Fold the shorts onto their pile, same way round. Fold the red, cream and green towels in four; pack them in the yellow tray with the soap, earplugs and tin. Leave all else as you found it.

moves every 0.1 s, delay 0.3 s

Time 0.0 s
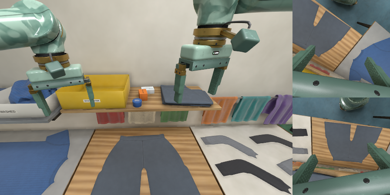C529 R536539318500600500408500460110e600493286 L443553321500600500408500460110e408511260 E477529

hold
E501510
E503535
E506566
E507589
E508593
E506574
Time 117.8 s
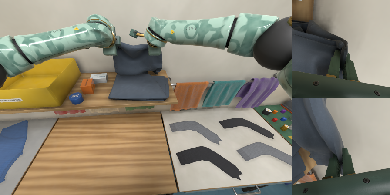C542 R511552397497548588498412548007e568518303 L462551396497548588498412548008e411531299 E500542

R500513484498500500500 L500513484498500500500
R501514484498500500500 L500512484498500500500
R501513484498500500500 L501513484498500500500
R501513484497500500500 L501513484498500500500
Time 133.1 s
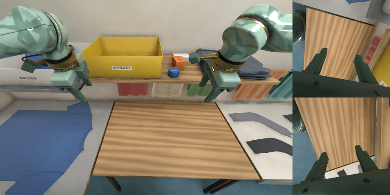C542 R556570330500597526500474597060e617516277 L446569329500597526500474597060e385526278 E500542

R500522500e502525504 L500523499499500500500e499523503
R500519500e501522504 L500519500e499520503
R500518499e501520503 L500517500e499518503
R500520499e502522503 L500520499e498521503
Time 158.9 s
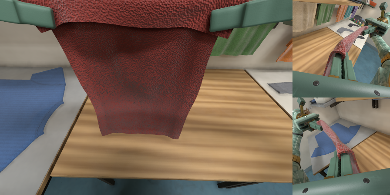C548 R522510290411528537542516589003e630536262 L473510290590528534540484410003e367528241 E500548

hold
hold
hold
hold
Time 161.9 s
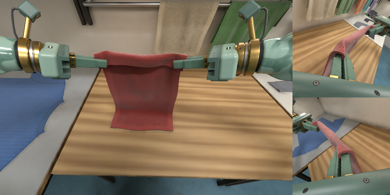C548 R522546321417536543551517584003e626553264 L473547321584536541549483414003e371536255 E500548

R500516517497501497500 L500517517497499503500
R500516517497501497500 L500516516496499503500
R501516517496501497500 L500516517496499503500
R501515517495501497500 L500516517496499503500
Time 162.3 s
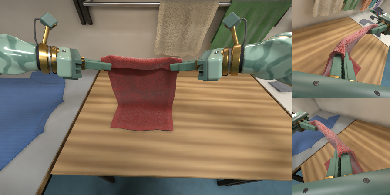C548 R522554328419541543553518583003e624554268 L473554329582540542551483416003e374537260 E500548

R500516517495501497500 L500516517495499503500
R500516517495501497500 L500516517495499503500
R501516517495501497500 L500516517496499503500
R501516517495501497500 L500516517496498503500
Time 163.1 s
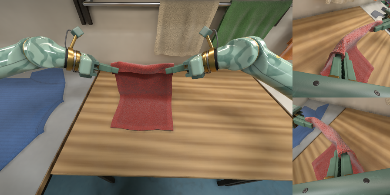C548 R523568343424553538556524579003e616556276 L473568344577552537555476420003e382540271 E500548

R501502503 L500502503
hold
hold
hold
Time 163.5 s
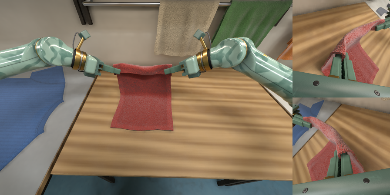C548 R523572347425556537557526578003e614557277 L473572348575556536556475421003e384540274 E500548

hold
hold
hold
hold
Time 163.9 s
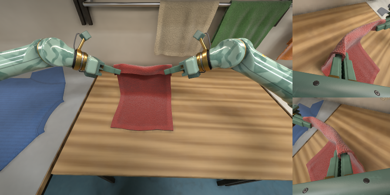C548 R523572347425556537558526578003e614557277 L473573348575556536556475421003e384540274 E500548

hold
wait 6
R500502497498501499500 L500502497498499500500
R500506495496501499500 L500505495496499501500
R501510492495502499500 L500509492495499501500
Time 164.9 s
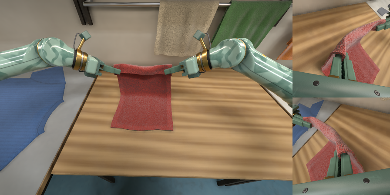C548 R523572347425556537558526578003e614557277 L473572348575556536556475421003e384540274 E500548

R501513489493502499500 L501512489493499501500
R501514486492502499500 L501514485491498501500
R501514484491502499500 L500514483491498501500
R501514481490502499500 L500513481490499501500
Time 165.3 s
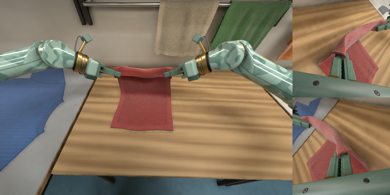C548 R523577344427559534560530574003e615557277 L473576345574559533558470424003e384540274 E500548

R500512479490501500500 L500512481490500501500
R500510479490501500500 L500510480490500501500
R500510478490501500500 L500509478490500500500
R500509476490501499500 L500509478490500500500
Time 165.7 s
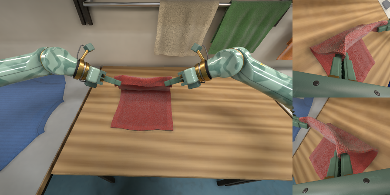C548 R523582337429564528562539568003e617558275 L473582337572564525560460430003e383540273 E500548

R500509476490501500500 L500509478490500500500
R500509477491501500500 L500509478491500501500
R500510478491501500500 L500510478491500501500
R500510478491501499500 L500510479491500501500
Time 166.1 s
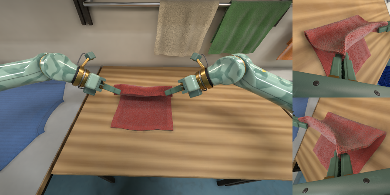C548 R523587327429568520563548560003e619559272 L474586329572567516560451436003e381541271 E500548

R500510479492501499500 L500511480492500501500
R500511479493501500500 L500511480493500501500
R501512479492501500500 L500511480493500501500e497500497
R501511479492501499500 L500511481493500501500e498499498
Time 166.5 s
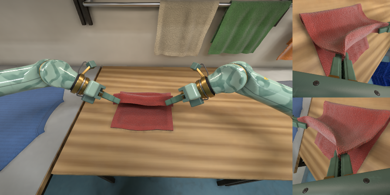C548 R523591318430570513565555553003e620560270 L474591320571570508561445443003e380542269 E500548

R500511480493501499500 L500511481493500501500
R500510482494501500500 L500510482493500501500
R500509484494501500500 L500509484494500501500
R500507488495501500500 L500507489496500500500
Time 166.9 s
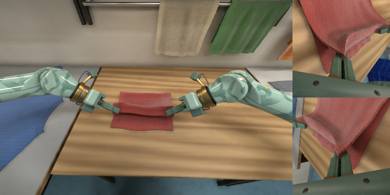C548 R523596309431572506566560546003e622562267 L474596312570571501562440449003e379542268 E500548

R500505492 L499505492497500500500
R500502496499500500500
R500500498499500500500 L500500498
hold
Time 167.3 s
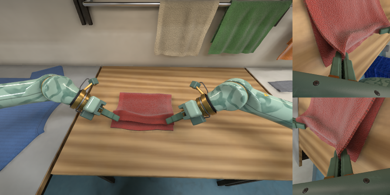C548 R524599304431572502566562541003e623563265 L474599306569572496562437453003e379543267 E500548

hold
R500500496495500500500 L500500496494500500500
R500502492489500500500 L500502492489500501500
R500502490487500500500 L500503490487500501500
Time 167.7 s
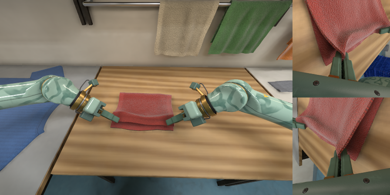C548 R523600304431572502566563541003e623563265 L474600306569572496562437453003e378543267 E500548

R501502490488500501500e499498502 L500502491488500501500
R500500493492500501500e500498501 L500500494492500500500
hold
hold
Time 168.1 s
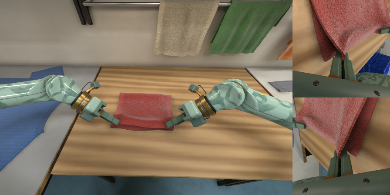C548 R523601300430571490566569530003e622563266 L474601303569571484563431464003e380544269 E500548

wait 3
R500500500500500500519 L500500499500499500519
hold
L500499499500500500500
L500499500
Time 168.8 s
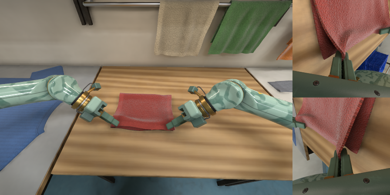C548 R523601300430570488566570528003e622563266 L473601302569570482563430466003e380544269 E500548

hold
hold
hold
hold
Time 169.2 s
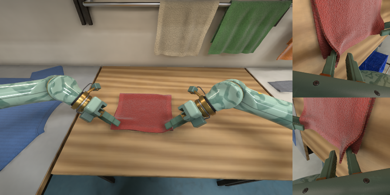C548 R523601300430570488566570528022e622563266 L473601302569570482563430466022e380544269 E500548

R504499499 L496499499
R509499498 L492499499
R514499498 L487499500
R516498499 L484499500
R517498499500501500500 L483498501
R516497499500501499500 L484497500
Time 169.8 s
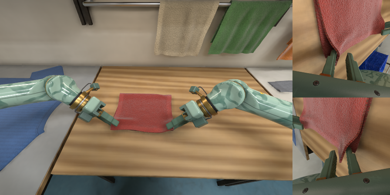C548 R526601299430570488566570528022e624562264 L471601302569570482563430466022e379544267 E500548

R515496499500500497500 L485495501500500503500
R513495501500500495500 L487494502500499506500
R512492502500501493500 L488492503500499507500
R512488502500501492500 L488489503501499507500
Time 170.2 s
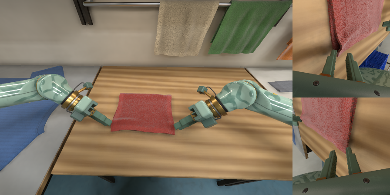C548 R533600299430571489567569528022e628560260 L464600302568571482563430466022e376543263 E500548

R512485503500501492500 L489485504501500508500
R510484503500501493500 L491483504501500508500
R507486503500500494500 L494485504501500506500
R504490502500500496500 L496489503500499504500
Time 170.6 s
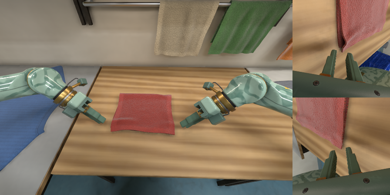C548 R538596300438578490573562527022e629555260 L459596304561577484570437467022e375539263 E500548

R501495501500500498500
L499498500
R500499500
hold
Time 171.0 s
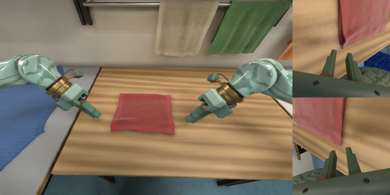C548 R541590302444582490578557526022e628552262 L456590306555582485575443467022e376536263 E500548

R500499499500500500540 L501500501500500500540
R497500499501501498540 L504500506500500502540
R493500500502502497540 L509500512501498503540e510493514
R487501501502504495527 L514500520501497505533
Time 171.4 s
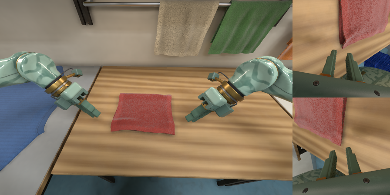C548 R541590302444582490578557526022e628552262 L456590306555582484575443467022e376536263 E500548

R483501501503505493500 L518501526501496508500
R480501501504506491500 L522501531501494510500
R479501502505506490500 L524501533501493510500
R478501502505507490500 L525501534502494511500
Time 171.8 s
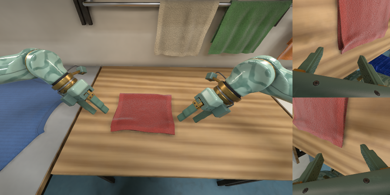C548 R537591302449586494582551524085e625552267 L461590312550585486580448469085e383533272 E500548

R478500502505507490500 L524501532502494511500
R478500501505507490500 L524501528502493511500
R479500501505507490500 L523501526502493511500
R479500501505507490500 L522501523502493511500
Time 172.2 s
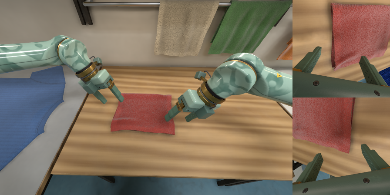C548 R528591303461592504591537519085e615551278 L471591326537592491589462475085e398529286 E500548

R480501501505507490500 L522501520502494511500
R480501501505507490500 L521501516502494511500
R481500501505507490500 L520501513502494511500
R481500500505507490500 L521500510502493511500
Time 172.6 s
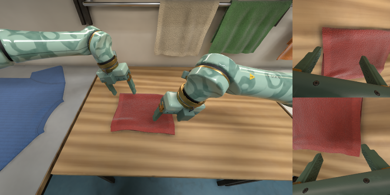C548 R518591304477596514597522511085e600546290 L480592337523597496596477484085e416525294 E500548

R481501501505507490500 L521501507502494510500
R481504501504505492500 L521504503501495508500
R480508500502503495500 L519509501501497506500
R482515500 L518516500
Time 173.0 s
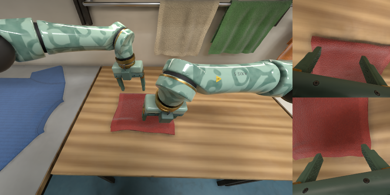C548 R510592304493597523600506502085e583540297 L489592343507600499600493493085e434523297 E500548

R484521499 L516521499
R488518499 L511519499
R492513499 L508513499
R496506499 L504506499
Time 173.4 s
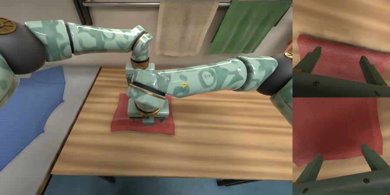C548 R502597305501597525600500497085e572542299 L497598344500600500600500497085e444527299 E500548

hold
hold
hold
hold
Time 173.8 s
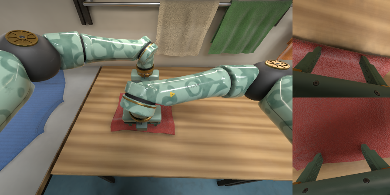C548 R499602305501597526600500498085e570545299 L500603343500600500600500497085e446530299 E500548

R500501500 L500501500
R499504500 L500504500
R500507499 L500507499
R500508499 L500508499
R500507500 L500507499
R499505500 L500501500
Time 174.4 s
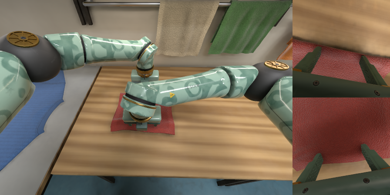C548 R499603305501597526600500498085e570546299 L500604344500600500600500497085e446531299 E500548

R500504500
R500503500 L500502500
R500502500
R500502500
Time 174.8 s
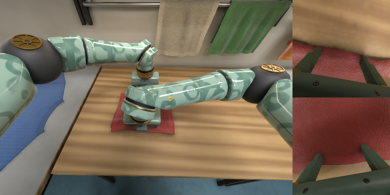C548 R499606305501597526600500498085e570547299 L500605344500600500600500497085e446531299 E500548

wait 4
R500502500500500500490 L500502500500499500490
R500502500500500500490 L500502500500499500490
R500502500500501499490 L500502499500500500490
R500502500500501499490 L500502499500500500490
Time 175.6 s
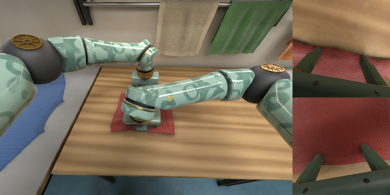C548 R499605305501597526600500498083e570547299 L500605344500600500600500497075e446531299 E500548

R500502500500500500490 L499502500500500500490
R500502500500500500490 L499502500500500500490
R500502500500500500490 L500502500500500500490
R500502500500500500490 L500502500500500500490
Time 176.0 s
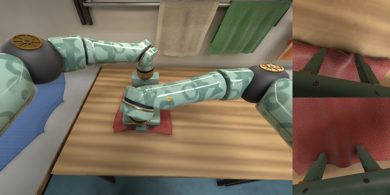C548 R499605305502597526600499497064e570546299 L500605344500600500600500497060e446531299 E500548

R501502499500500500490 L500502500499500500490
R501502499500500500493
L500502500500500500497
hold
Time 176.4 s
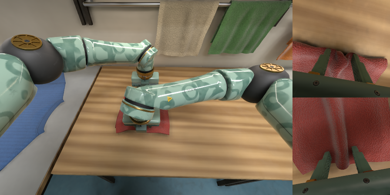C548 R499605305502596526600499497044e570546299 L500605344500600500600500497041e446532299 E500548

hold
R500502500499500500490 L499502500500500500490
R500502500499500500490 L499502500500500500490
R500502500500500500490 L500502500500500500490
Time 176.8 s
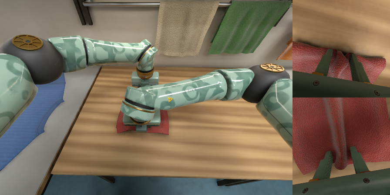C548 R499605305502596526600499497039e570546299 L500605344500600500600500497038e447532299 E500548

R500502500500500500490 L500502500500500501490
R500502500500500500490 L500502500500500501490
R500502500500500500490 L500502500500500500490
R500503499500500499492 L500502500500500500491
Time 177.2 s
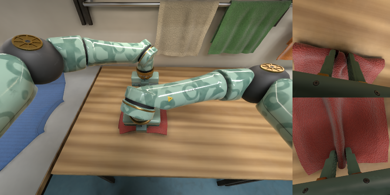C548 R499605305502597526600499497020e570547299 L500605344500600500600500497020e447532299 E500548

R500502499500500499494 L499503500500500500494
L499502500500500500494
L499502500500500500495
hold
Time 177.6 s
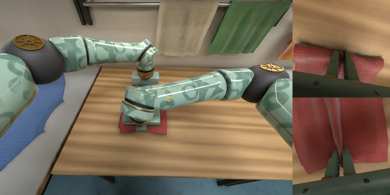C548 R499605305502596526600499497008e569546299 L500605344499600500600501497009e447532299 E500548

hold
hold
R500503499499500500500
hold
R500502499
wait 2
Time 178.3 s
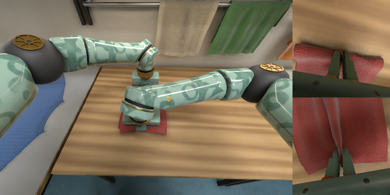C548 R499605305502597526600499497008e570546299 L500605344499600500600501497008e447531299 E500548

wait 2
R500496498 L499496499
R500489497 L499489498
R500479496 L500479496
R500471494 L500471494
R500467493 L500467493
R500469493500499500500 L500468493
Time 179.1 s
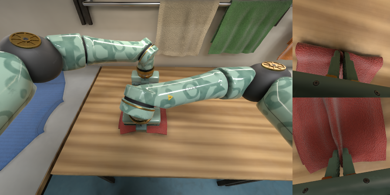C548 R499602304502597526600499497008e570543299 L500602343499600500600501497008e446528298 E500548

R500476494500497500500 L500475492500497499500
R501484495500494499500 L499484491500493499500
R502490496500489499500 L496490491500489500500
R503494496500485500500 L493493491500486500500
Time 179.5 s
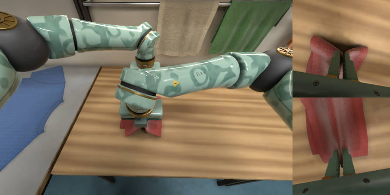C548 R499589302501597526600499498008e570535299 L500589340499600500600501498008e443520297 E500548

R505495495500484500500 L491494490500484500500
R507495495500484500500 L488496490499483500500
R508496496500484500500 L486496490499483500500
R509497496500484500500 L485497490500484500500
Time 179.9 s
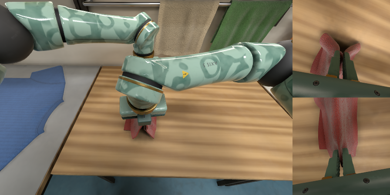C548 R500585300497597525599499515008e573533299 L498585336500600501599500514008e438517296 E500548

R509497496500484500500 L484497490500484500500
R510497496500483500500 L484497489500483500500
R510497497500484500500 L485496488499484500500
R510497497500484499500 L485496488499484500500
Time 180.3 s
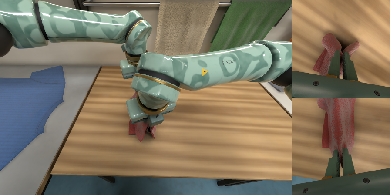C548 R504584298491597524592499538008e581532297 L492584332500600500593500537008e430515295 E500548

R508496497500484499500 L487495488500484500500
R507495498500484500500 L489495487500483501500
R507494498501484500500 L491494485500483500500
R507492499502484500500 L492492485501484500500
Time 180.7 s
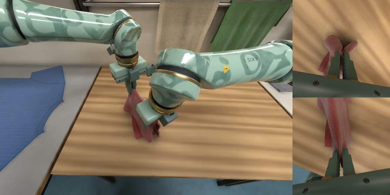C548 R508582297486597522581498559008e588531295 L485582328500600500581500558007e422514293 E500548

R506491500502484499500 L492490484502484500500
R506490500502483499500 L493489481502484499500
R506489500502484499500 L494488480502484499500
R506487500502484499500 L494486480502484500500
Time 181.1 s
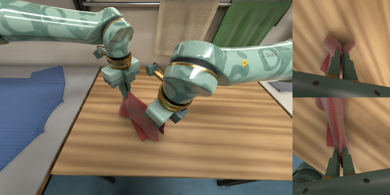C548 R511580297481596519565497576008e593530293 L482580321500600501565499576007e417511290 E500548

R506485500502484499500 L495485480502484500500
R505484500502484499500 L495484480502483499500
R503484500503484499500 L495483482502483499500
R502483500503484499500 L497481484502484499500
